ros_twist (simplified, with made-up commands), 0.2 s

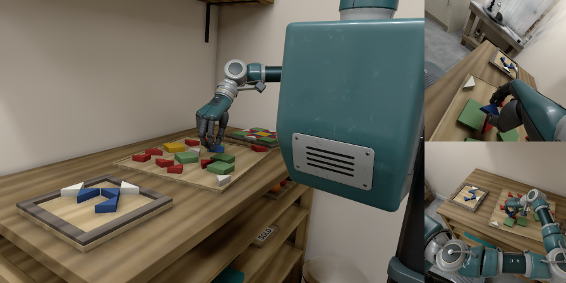R 471 -176 88, 0 3 -100, -6 100 3, 20, tips 15 29 124, 24 62 126, 6 64 125, -10 41 61, -21 40 55. Base. Camera -108 495 330, 64 -73 -26, -74 -67 5

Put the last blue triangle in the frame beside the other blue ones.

twist: {linear: {x: -0.002, y: 0.287, z: 0.024}, angular: {x: 0.00, y: 0.00, z: 0.02}}
gripper: {position: 0.005}
thumb: {thumb_x: 0.000, thumb_y: 0.000, thumb_z: 0.000}
index: {index_x: 0.000, index_y: 0.000, index_z: 0.000}
middle: {middle_x: 0.000, middle_y: 0.000, middle_z: 0.000}
ring: {ring_x: 0.000, ring_y: 0.000, ring_z: 0.000}
little: {little_x: 0.000, little_y: 0.000, little_z: 0.000}
cmd_vel: {linear: {x: 0.000, y: 0.000}, angular: {z: 0.00}}
